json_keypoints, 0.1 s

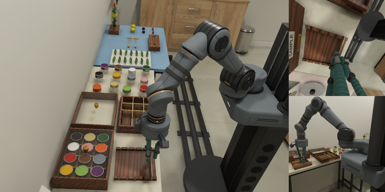R 493 319 54, 0 -1 -100, -46 -89 0, 21. Base. Camera 568 940 802, -4 -80 -60, -100 -1 7
{"arm": {"points": [492.1, 319.9, 173.8, 502.2, 337.4, 53.8, 483.3, 301.2, 53.9]}, "base": [0.0, 0.0, 0.000]}

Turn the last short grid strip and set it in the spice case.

{"arm": {"points": [491.9, 319.7, 154.8, 502.1, 337.4, 34.8, 483.4, 301.2, 34.8]}, "base": [0.0, -0.1, 0.000]}
